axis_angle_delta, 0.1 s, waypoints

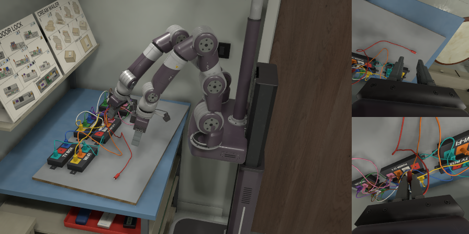R 513 41 164, 39 -13 -91, 33 95 1, 12. L 333 264 202, 24 3 -97, -10 100 0, 36. Base. Camera -17 1504 1074, 13 -85 -51, -98 -19 6

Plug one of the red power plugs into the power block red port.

right position: 3.2 0.2 -0.4; rotation: -0.11 -0.39 0.91 9.3; gripper: 0.8
left position: 0.0 -0.1 0.0; rotation: -0.13 -0.23 -0.97 0.6
base: 0.0 0.0 0.0
